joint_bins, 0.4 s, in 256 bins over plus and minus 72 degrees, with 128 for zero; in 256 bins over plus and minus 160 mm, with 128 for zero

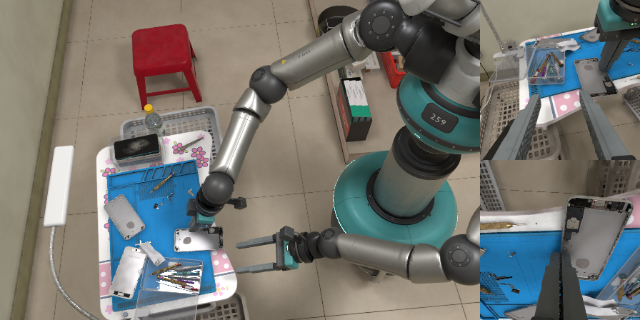R joints 38 41 -50 72 35 -71 72, 492 -347 510, 26 -26 -93, 72 70 1, 1. L joints 61 6 -113 71 151 26 109, 482 -182 562, 60 -68 -43, -75 -66 -1, 50. Torso joints 17. Camera 706 80 1622, -35 -36 -87, -67 74 -5

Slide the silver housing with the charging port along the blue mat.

130 128 128 126 130 128 124 0 128 128 128 128 128 128 128 157 128
